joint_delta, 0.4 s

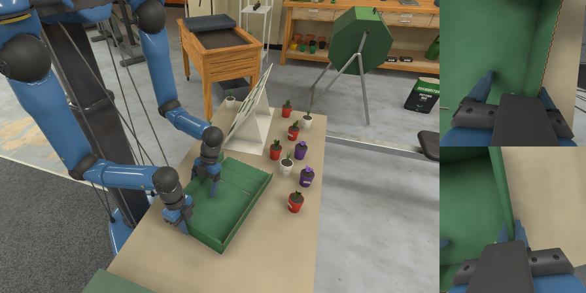R joints -12 -4 109 -3 -93 13, 443 -149 823, 20 -1 -98, -3 -100 1, 13. L joints -20 -2 105 19 -97 -68, 392 23 820, -3 -34 -94, -100 2 3, 80. Torso joints 692. Base. Camera 792 -465 1573, -41 64 -65, 85 52 -3

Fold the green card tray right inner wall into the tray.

R501510494507482497487 L478505517499491526501 B500500500
